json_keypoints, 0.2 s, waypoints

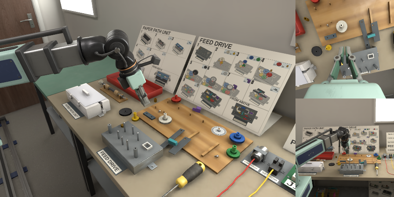R 590 -334 134, 33 -8 -94, -24 -97 0, 4. Base. Camera 203 -847 512, 54 68 -50, 77 -63 -4
{"arm": {"points": [550.5, -324.7, 247.4, 592.9, -322.5, 134.4, 586.9, -346.2, 134.4]}, "base": [0.0, 0.0, 0.000]}

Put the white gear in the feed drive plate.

{"arm": {"points": [559.5, -325.6, 239.4, 602.7, -320.0, 126.4, 595.1, -350.5, 126.4]}, "base": [0.0, 0.1, 0.000]}
